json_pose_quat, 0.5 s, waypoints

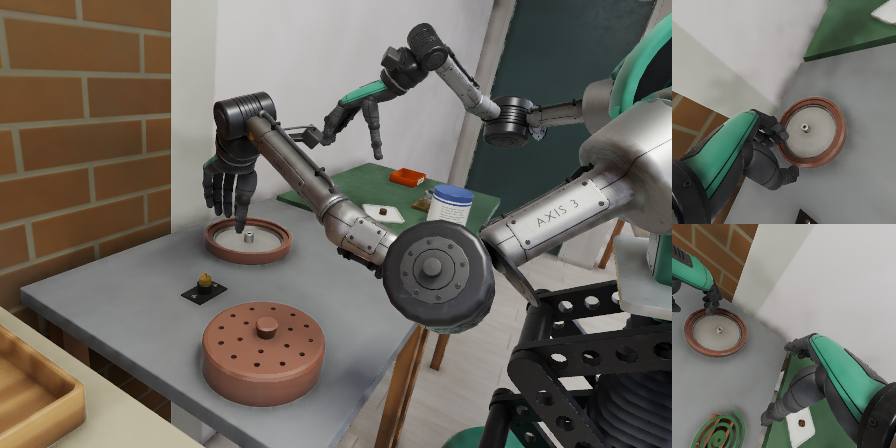R 552 -25 201, 0 0 -100, 100 0 0, 96, tips 15 -12 123, 21 106 124, 4 106 125, -13 107 122, -28 104 102. L 635 196 83, 2 -2 -100, -77 64 -3, 44, tips 15 -17 124, 21 -76 126, 4 -76 125, -13 -77 122, -27 -79 110. Camera 182 714 372, 42 -82 -38, -85 -50 15
{"right": {"position": [0.552, -0.025, 0.201], "rotation": [0.001, -0.707, -0.707, 0.000], "gripper": 0.096, "thumb": [0.015, -0.012, 0.123], "index": [0.021, 0.106, 0.124], "middle": [0.004, 0.106, 0.125], "ring": [-0.013, 0.107, 0.122], "little": [-0.028, 0.104, 0.102]}, "left": {"position": [0.635, 0.196, 0.083], "rotation": [0.005, -0.425, 0.905, -0.015], "gripper": 0.044, "thumb": [0.015, -0.017, 0.124], "index": [0.021, -0.076, 0.126], "middle": [0.004, -0.076, 0.125], "ring": [-0.013, -0.077, 0.122], "little": [-0.027, -0.079, 0.110]}}

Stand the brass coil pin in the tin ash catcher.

{"right": {"position": [0.552, -0.025, 0.200]}, "left": {"position": [0.602, 0.288, 0.075], "rotation": [0.000, -0.426, 0.905, 0.001], "gripper": 0.045, "index": [0.021, -0.077, 0.126]}}
